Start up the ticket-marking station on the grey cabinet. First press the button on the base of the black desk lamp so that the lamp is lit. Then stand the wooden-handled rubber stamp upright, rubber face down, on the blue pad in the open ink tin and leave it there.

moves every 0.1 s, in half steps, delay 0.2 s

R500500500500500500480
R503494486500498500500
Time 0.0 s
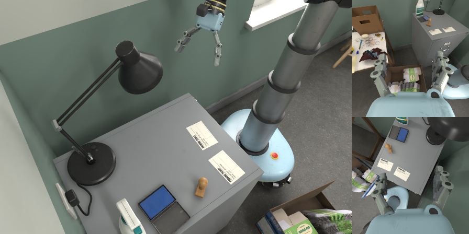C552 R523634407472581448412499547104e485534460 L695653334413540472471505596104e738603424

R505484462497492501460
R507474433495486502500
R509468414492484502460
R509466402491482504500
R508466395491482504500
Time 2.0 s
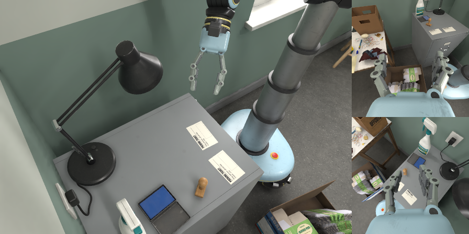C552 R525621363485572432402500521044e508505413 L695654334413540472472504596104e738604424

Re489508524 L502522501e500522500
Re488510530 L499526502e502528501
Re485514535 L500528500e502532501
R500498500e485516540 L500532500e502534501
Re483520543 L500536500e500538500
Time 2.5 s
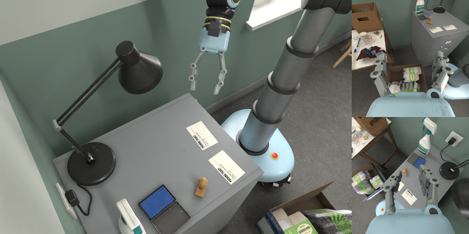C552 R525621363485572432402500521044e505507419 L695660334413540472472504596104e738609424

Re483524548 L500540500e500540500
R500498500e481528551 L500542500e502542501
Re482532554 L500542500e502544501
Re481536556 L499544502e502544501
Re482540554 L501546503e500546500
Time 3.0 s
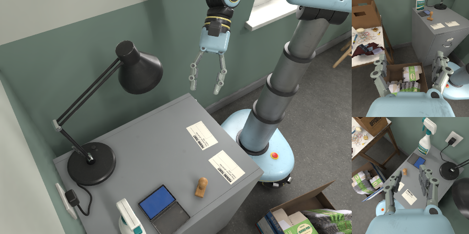C552 R525621363485572432402500521044e500514433 L695671334413540472472505596104e738621424

R500498500e483542555 L500548500e500546500
Re484546553 L500548500e498546499
Re485548551 L500548500e498546499
Re487550548 L500548500e498546499
Re488552546 L500548500e500546500
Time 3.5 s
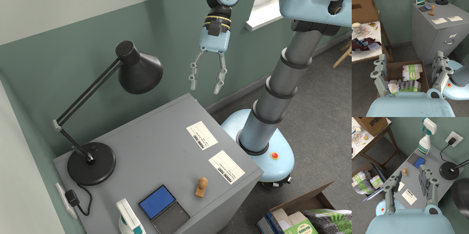C552 R525621363486572432402500521044e496523444 L695682334413540472472504596104e738630424

Re489554544 L500548500e501546498
Re491554541 L501546503e502546501
Re491554536 L500542500e503546502
Re494558536 L500540500e507546504
Re496546528 L500532500e505536503
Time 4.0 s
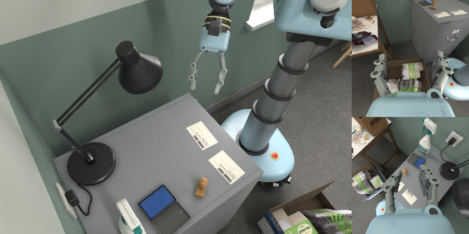C552 R525621363486572432402500520044e494535455 L695694334413540472472504596104e738642424

Re497532519 Le508522502
Re497536519 Le513522505
Re498524512 Le511514501
Re495550529 L500516500e518536505
Re497548526 L500522500e513536505
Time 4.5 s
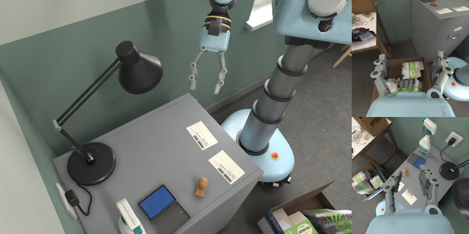C552 R525621362485572432402499521044e493541458 L695699334413540472471505596104e737647423

Re498532520 Le510524503
Re497534519 Le514522503
Re497536519 Le518520505
Re498536520 Le518522505
Re498534520 Le518522505
Re498534520 Le518522505
Re498534520 Le518522505
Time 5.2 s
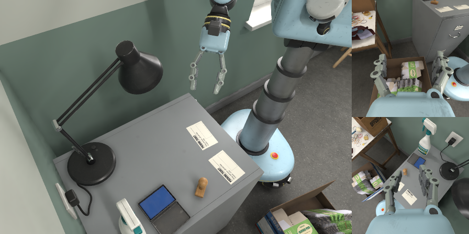C552 R525621363486572432402500521044e493542459 L695702334413540472471505596104e737649423

Re498534520 Le518522505
Re498534520 Le518522505
Re498534520 Le518522505
Re498534520 Le518522505
Re500520512 Le510512503
Re498534520 Le518522505
Re498526515 Le513516505
R500496500e499512506 Le508506502
Re497514505 Le505508503
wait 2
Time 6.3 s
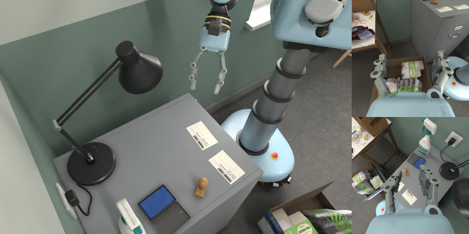C552 R525621363485572432402500521044e493545461 L695702334413540472471505596104e738651424

R498496499
R497500496497500501500 L502500501
R492502493495500502500
R489504491493498501500
R484504491492498502500
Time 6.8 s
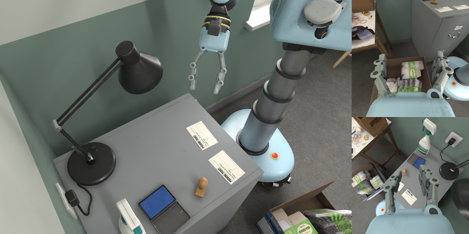C552 R524621362485571431402499520044e492548462 L695702334413540472471505596104e739652424

R483506490490500501500
R480508487489502503500
R478510486489502503500
R476514486488504505500e483604518
R475518488486506504500e489628519
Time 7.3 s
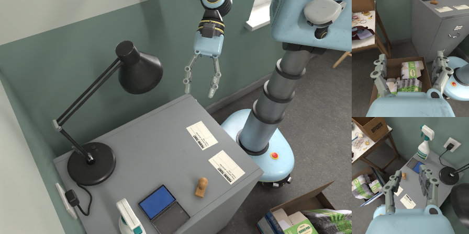C552 R520623359484565426402499520044e486567466 L695702334413540472471505596104e739652424

R474524490486508504500e497634514
R474526490489510503500e508636514
R477532492492512502500e523640508 L500500500
R480536496494512503500
R483542497495514502500
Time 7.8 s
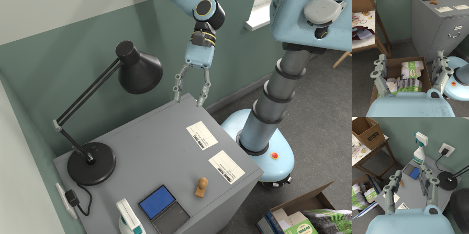C552 R514628356478557421403499526044e487600470 L695702334413540472471504596104e739652424

R487546499497516501500
R495548502500516500500
R501550503503514499500
R505548503504514497500
R509548505505514496500
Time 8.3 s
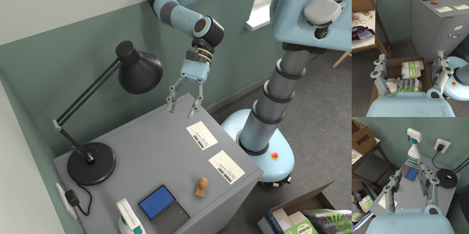C552 R511639356468555423407499538044e500632469 L695702334413540472471505596104e739652424

R513546505506512497500
R515542506506510497500
R516536504506508497500
R516530504506508497500
R516524504506506497500
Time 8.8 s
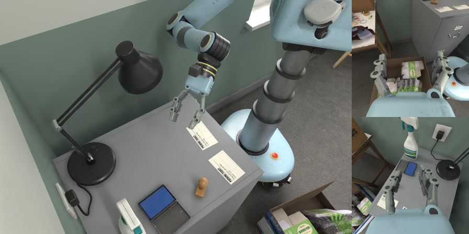C552 R513650356463559429411499546044e515648467 L695702334413540472471504596104e739652424

R512518502505504496500
R508510502
hold
hold
R500500500
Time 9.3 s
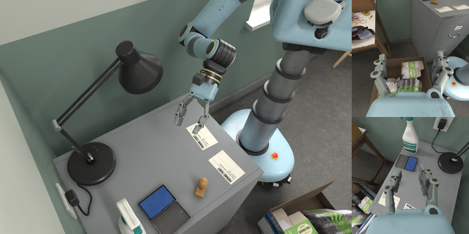C552 R516656357461564433413500550044e526656465 L695702334413540472471505596104e739652424

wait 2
R484516500501506503500e515496506 Le493492496
R465536497504510505500
R445560497505516507500
R429574495506518510500
R421576498503520511500
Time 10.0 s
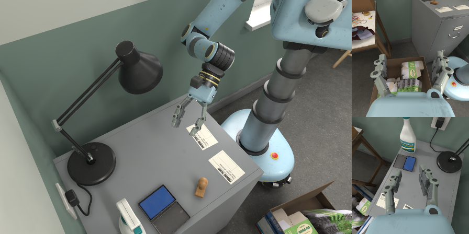C552 R513659357458564435415498553044e527656465 L696701334413540472472505596104e738651424

R415572501502520508500
R412568506501520507500
R408564509501520507500
R406558512500520504500
R404552513499518502500
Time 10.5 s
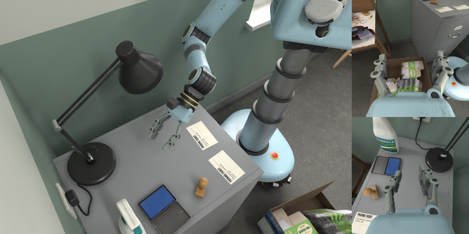C552 R492679357443562446426490567044e527656465 L695702334413540472471504596104e738651424

R399544517497516501500
R399542522496514500500
R399536526495514497500
R398530528494514494500
R397524530494512494500
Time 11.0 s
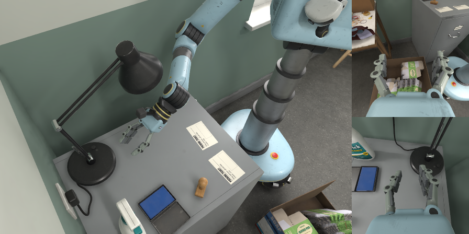C552 R467692360435561454436491577044e519650464 L695702334413540472471504596104e738651424

R397522532494510494500
R407518531494508494500
R421512527496506495500
R441508520497504498500
R457504515497504498500
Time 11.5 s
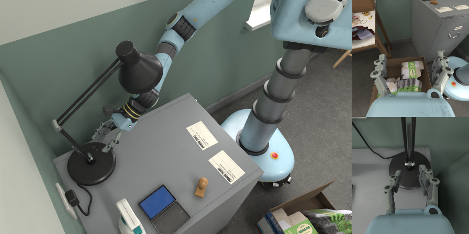C552 R443698368435562456443498582044e511643463 L695702334413540472471505596104e738651424

R476502510
hold
hold
hold
R499502502500500500460
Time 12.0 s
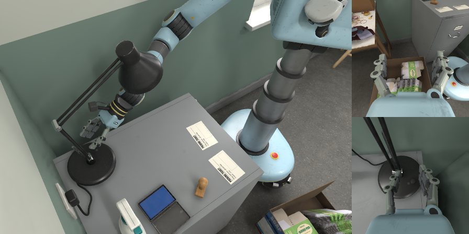C552 R435699370435562457445500583044e509642462 L695702334413540472471505596104e738651424

R496506503500500500460
R493508505500500500460
R494508506500500500466
R495508504
R498510503
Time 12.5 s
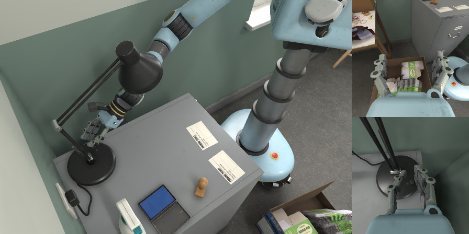C552 R434700371435562457445500583007e509642462 L695702334413540472471504596104e738651424

R497512501
R499512502
R500510500
R499508502
R500506500
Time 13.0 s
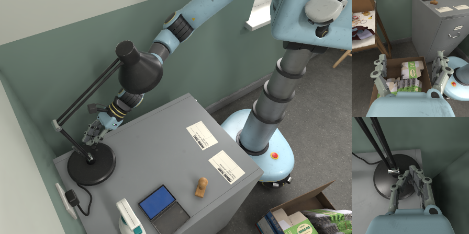C552 R434703371435562457445500583000e510643460 L695702334413540472471504596104e738651424

R500506500
R502506501
R502506501
R500508500
R500508500
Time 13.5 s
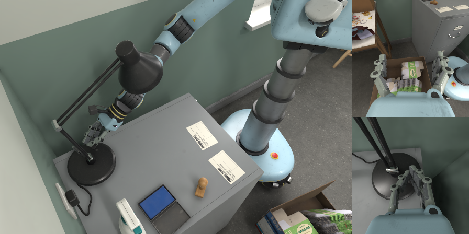C552 R434705371435562457445500583000e511643460 L695702334413540472471504596104e738651424

R500506500
R500504500
R500506500
R500508500
R499506502
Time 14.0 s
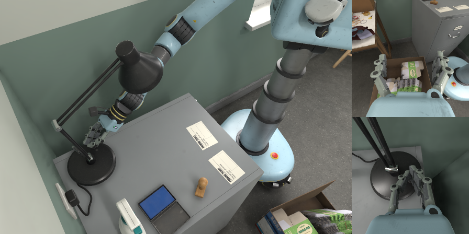C552 R434707371435562457445500583000e512644458 L695702334413540472471505596104e738651424

R500506500
R502506501
R502508501
hold
hold
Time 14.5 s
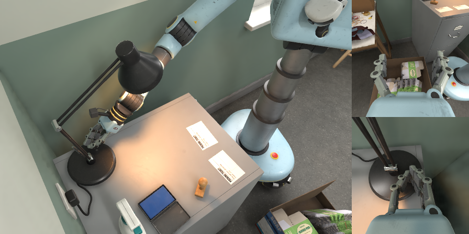C552 R434708371434562456445500583000e512645458 L695702334413540472471505596104e738651424

R503494504
R508482507
R526470510500492500500
R549464511497484501518
R578464511497478501500
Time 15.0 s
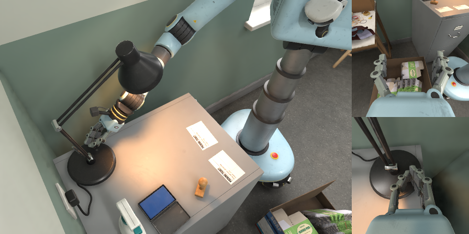C552 R436705372435562456443500582000e511644462 L695702334413540472471504596104e738651424

R599464507497476501535
R612466500498478499500
R616470493498480499529
R616474489498482499500
R617478487498484499528
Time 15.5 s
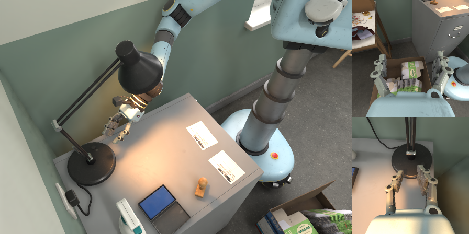C552 R460697373444561444430501571043e509638479 L695702334413540472471505596104e738651424

R617482483500486500500
R618482481500488500500
R617484478500488500500
R617486475500488500500
R617490471500488500500
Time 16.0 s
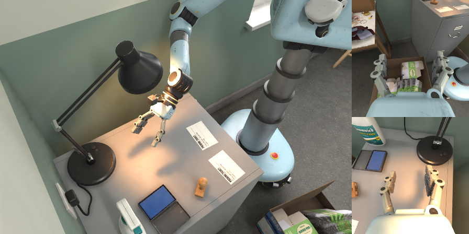C552 R486692370450560438423501564070e516644484 L695702334413540472471504596104e738651424

R616492468501488498500
R613494465501490498500
R611496461501490498500
R607502452503490499500
R601510446504490497500
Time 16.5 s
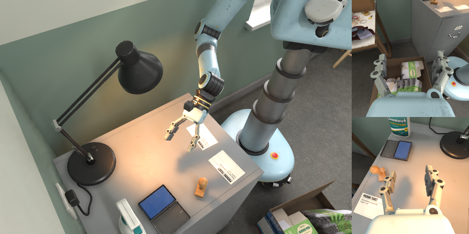C552 R515690363456561434417501556070e541660480 L695702334413540472471505596104e738651424

R582516443504492497500
R559520443504492497500
R532522451504494497500
R512520461504496497500
R501512478
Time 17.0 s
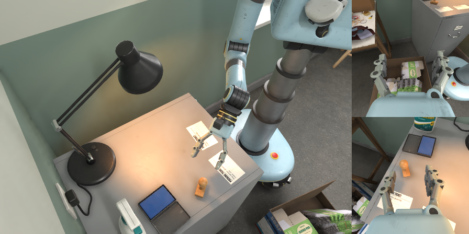C552 R536694348462564434413500550070e572668463 L695702334413540472471504596104e738651424

hold
hold
hold
hold
R498506492
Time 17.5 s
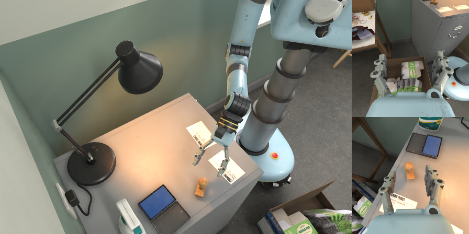C552 R536696345462565434413500549070e572668460 L695702334413540472471505596104e738651424

R495514481
R488526468
R484532463500500500492
R484532466
R487524474498500499478
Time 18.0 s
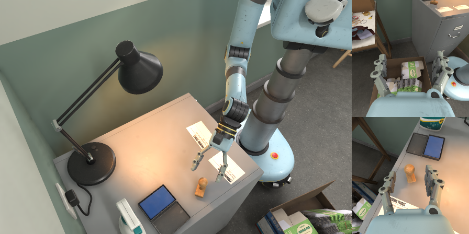C552 R535700340462565434413500549070e570668457 L695702334413540472471505596104e738651424

R489518483
R492510489
R497506494
hold
hold
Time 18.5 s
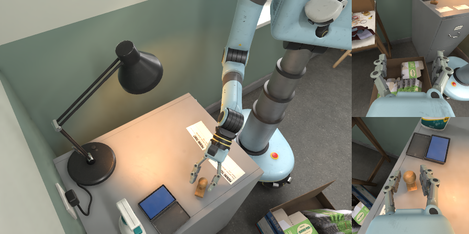C552 R532705334463565434413501549048e567667451 L695702334413540472471504596104e738651424

R499498502500500500469
hold
R500500500
hold
hold
hold
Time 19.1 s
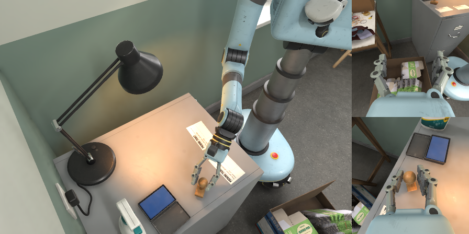C552 R532705335463565434413500549029e567667451 L695702334413540472471504596104e738651424

hold
hold
R498486499
R494472499500502500500
R479454493499508502500
R461448488500516500500
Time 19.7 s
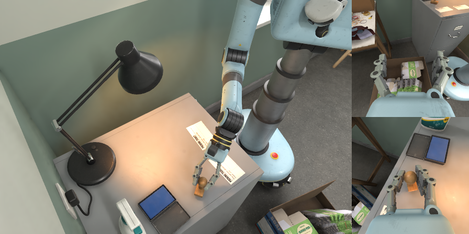C552 R531703334462565434413500550026e567667450 L695702334413540472471504596104e738651424

R442452481500526500500
R428464478500532500500
R421478477500536500500
R420488476500536500500
R418498475500536500500
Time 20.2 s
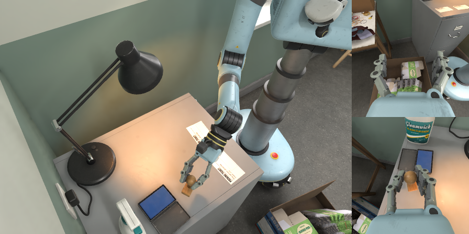C552 R517693330449565443426501567026e560664440 L695702334413540472471505596104e738651424

R418508475502534501500
R426516477502530501500
R439522482500524500500
R458524488499514502500
R473520494500508500500
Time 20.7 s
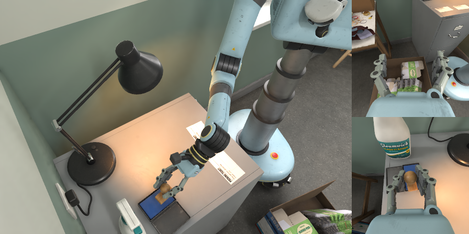C552 R498696324435565460447500585026e552657424 L695702334413540472471504596104e738651424

R488514498
hold
hold
hold
R499502502
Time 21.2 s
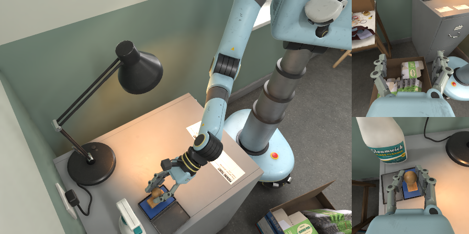C552 R494698323434565462450500587026e551655421 L695702334413540472471504596104e738651424

R496504500
R492506498
R493508496
R497510498
R500508500
R502506501
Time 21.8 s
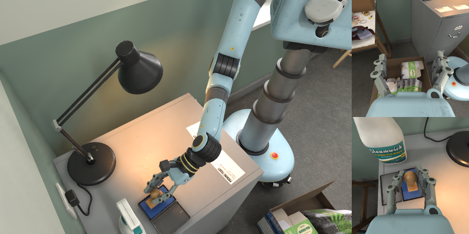C552 R493700322434565462450500587026e550654420 L695702334413540472471504596104e738651424

R502506501
R500506500
R500506500
R500500500
hold
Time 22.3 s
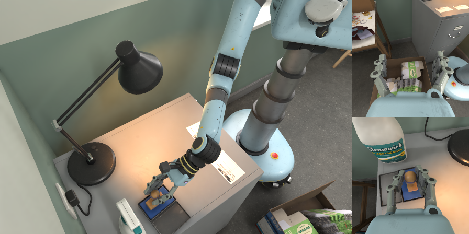C552 R493702322434565462450500587026e551654420 L695702334413540472471505596104e738651424

hold
hold
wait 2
R499500502500500500538
hold
hold
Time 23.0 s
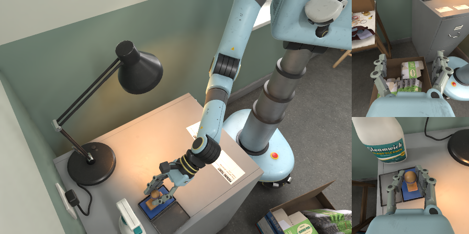C552 R493702322434565462450500587028e551654420 L695702334413540472471504596104e738651424

hold
hold
hold
R500498500
R509490505
R521478512
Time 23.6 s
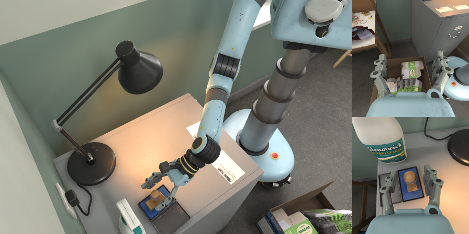C552 R493702322434565462450500587064e550654420 L695702334413540472471504596104e738651424

R538460523
R550442530
R560428536
R568420538
R562426537
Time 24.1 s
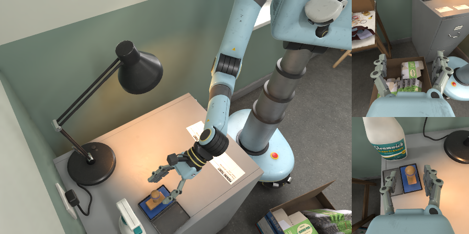C552 R499694326434565462450500587064e554658425 L695702334413540472472504596104e738651424

R552438531
R531464519
R514484508
hold
hold
